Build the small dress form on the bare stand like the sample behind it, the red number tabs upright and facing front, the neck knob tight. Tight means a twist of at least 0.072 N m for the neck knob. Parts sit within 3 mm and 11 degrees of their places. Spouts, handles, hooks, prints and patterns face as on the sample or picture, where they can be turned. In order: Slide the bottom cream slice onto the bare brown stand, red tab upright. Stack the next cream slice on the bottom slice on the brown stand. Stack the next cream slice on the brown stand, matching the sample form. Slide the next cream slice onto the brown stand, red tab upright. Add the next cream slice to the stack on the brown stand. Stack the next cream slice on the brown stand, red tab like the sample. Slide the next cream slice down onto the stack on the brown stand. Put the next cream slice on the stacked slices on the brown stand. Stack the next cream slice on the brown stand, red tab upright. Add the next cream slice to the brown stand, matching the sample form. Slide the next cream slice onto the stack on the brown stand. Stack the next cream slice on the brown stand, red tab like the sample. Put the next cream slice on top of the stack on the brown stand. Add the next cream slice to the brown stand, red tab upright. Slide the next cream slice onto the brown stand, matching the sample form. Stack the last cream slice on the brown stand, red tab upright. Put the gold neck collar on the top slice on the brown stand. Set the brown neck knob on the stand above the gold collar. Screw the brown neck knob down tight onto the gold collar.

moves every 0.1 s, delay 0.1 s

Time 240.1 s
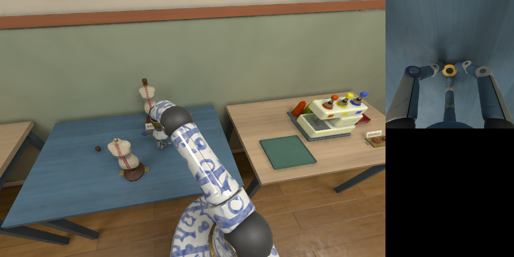C549 R456693388500600500536500593024t500479646i517510646m483510645e487583329

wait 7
R500488500
R500475500
R501471499
R501474500
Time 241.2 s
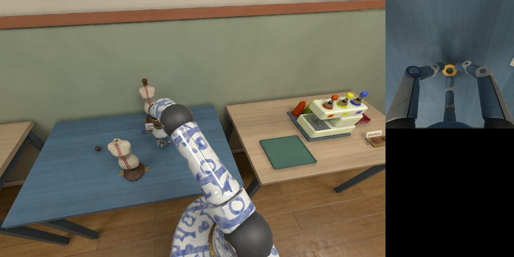C549 R456686388500600501536500593024t500479646i517510646m483510645e488577327

R500484500
R500494500
hold
hold
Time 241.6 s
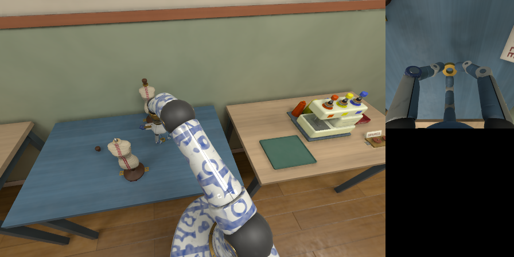C549 R456680388500600500536500593024t500479646i517510646m483510645e488575326

R500500500
B500503500
B500509500
B500516500
B500522500
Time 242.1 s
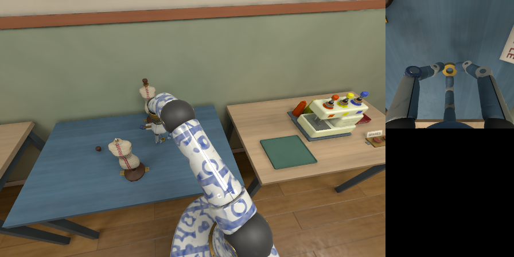C549 R456680388500600500536500593024t500479646i517510646m483510645e487575326

B499527500
B499532500
B499536500
B500541500
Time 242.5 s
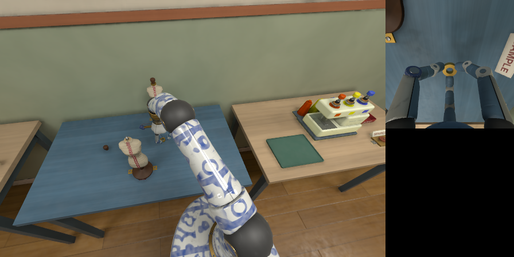C549 R456680388500600500536500593024t500479646i517510646m483510645e486575325

B500544501
Ri492496497m507498498 B499548501
B499549500
B499550500
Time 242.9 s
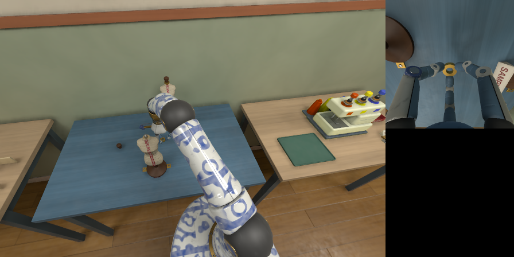C549 R456680388500600500536500593024t500480646i517510646m483510646e486575325

B499550500
B499551500
B499550500
B499547501
